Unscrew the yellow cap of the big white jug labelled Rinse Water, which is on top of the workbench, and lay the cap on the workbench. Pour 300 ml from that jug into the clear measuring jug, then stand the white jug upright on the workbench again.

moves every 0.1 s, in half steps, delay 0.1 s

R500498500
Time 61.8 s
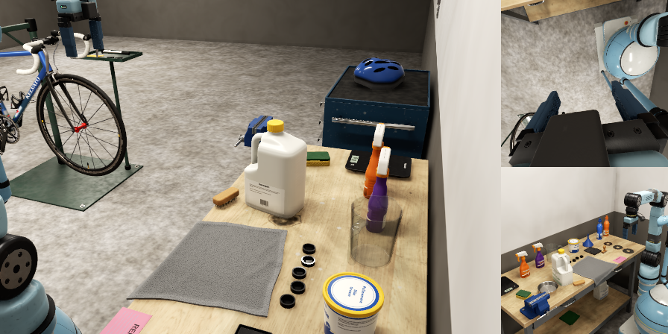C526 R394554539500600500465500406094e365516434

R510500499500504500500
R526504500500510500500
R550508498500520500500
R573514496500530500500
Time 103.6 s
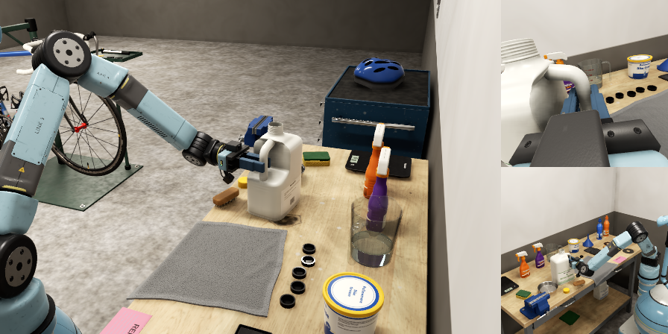C526 R513628517585500448448500415024e386553518

hold
hold
R500498500500500500514
hold
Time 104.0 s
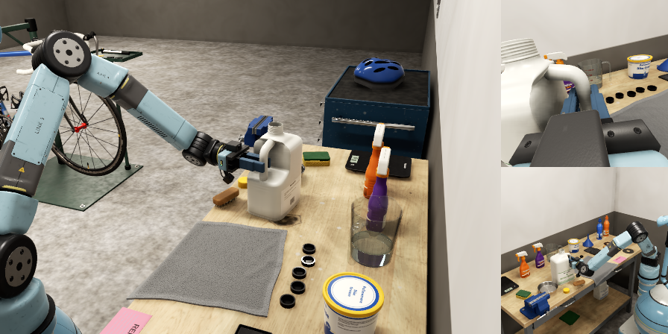C526 R513628517585500448448500415024e386553518

hold
hold
R496498502
R483500508
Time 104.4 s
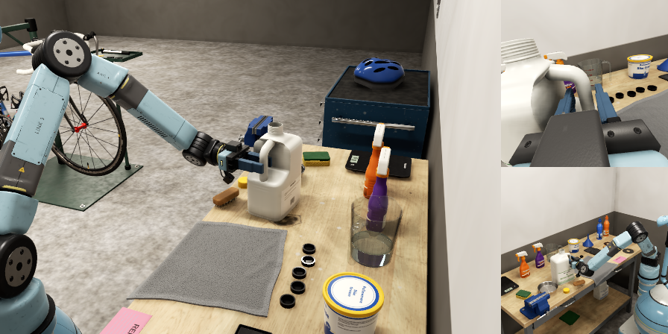C526 R513628517585500448448500415038e386553518

R468500518
R454500528
R447496533500500500519
R443490535
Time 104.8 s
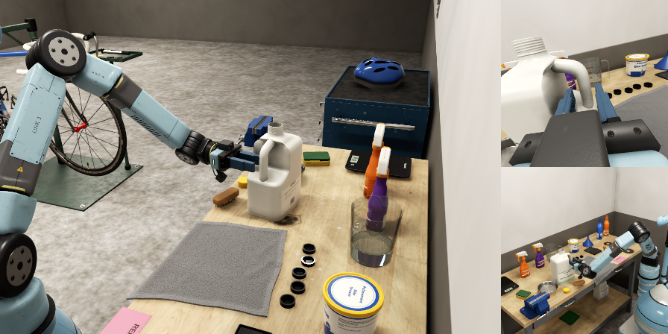C526 R506628521586500448448500414038e382552518

R445482532500500500540
R449470530500500500540
R458462526500500500540
R477474514500500500540e493482481
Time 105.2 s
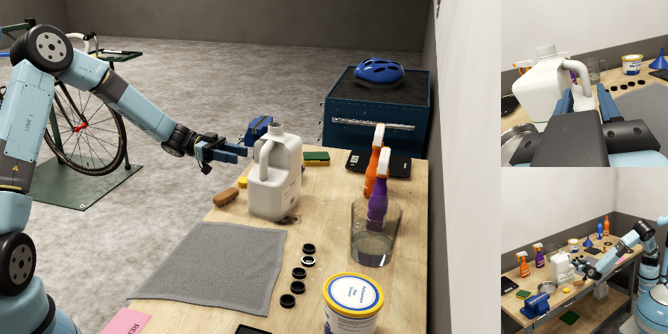C526 R494624528586500448448500414048e376549516

R492490505500500500538e515488483
R501496498e527488483
R498494503500500500523e525488482
R487476510e506484478
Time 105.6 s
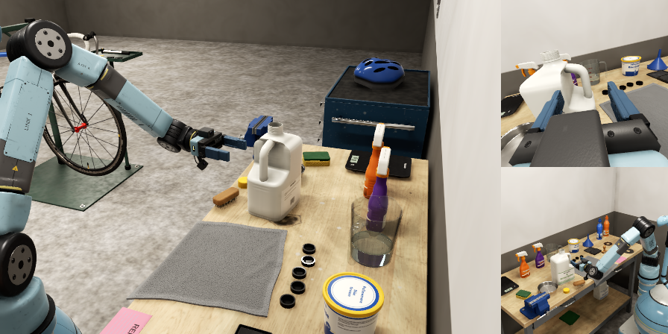C526 R492622529586500448448500414084e377545511

R474458515
R472456515
R479466511e497484477
R489482507e506490487
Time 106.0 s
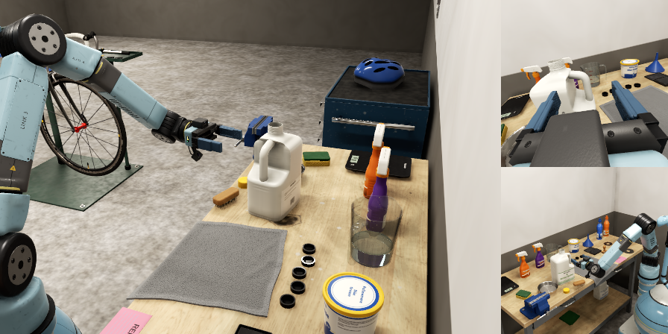C526 R488614532586500448448500414094e376541506

hold
hold
hold
hold
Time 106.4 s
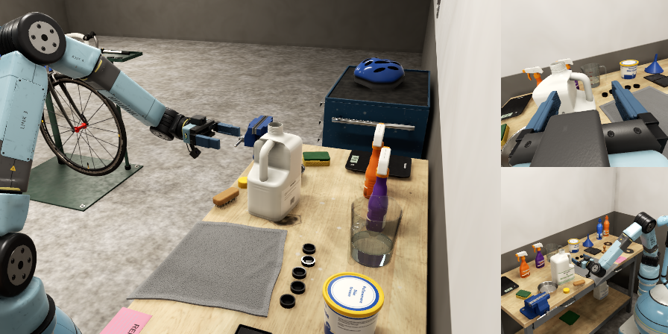C526 R487613532586500448448500414094e377540504

hold
hold
R500500500
hold
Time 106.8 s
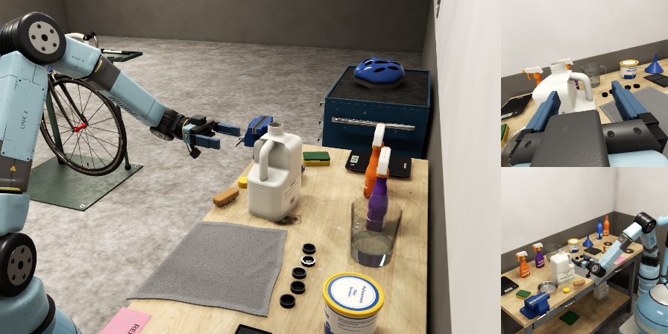C526 R487613532586500448448500414094e377540504

hold
hold
hold
hold
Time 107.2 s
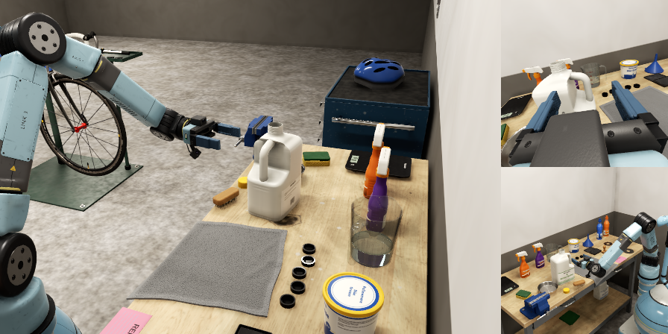C526 R487614532586500448448500414094e377540505

hold
hold
hold
hold
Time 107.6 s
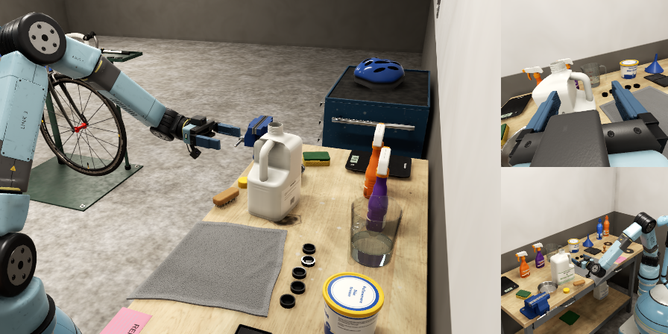C526 R487614532586500448448500414094e377540505

hold
hold
hold
hold
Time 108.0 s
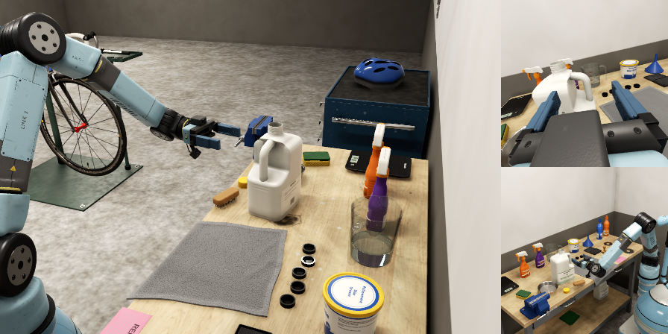C526 R487614532586500448448500414094e377540505

hold
hold
hold
hold
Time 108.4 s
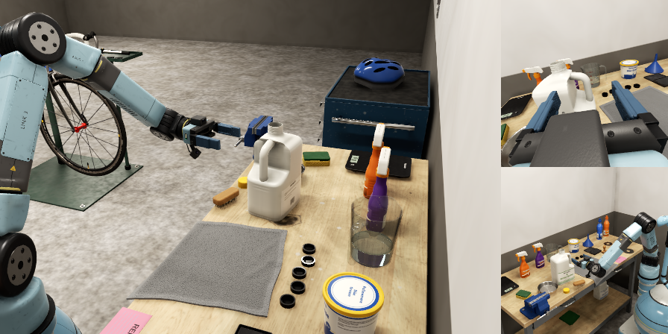C526 R487614532586500448448500414094e377540505

done
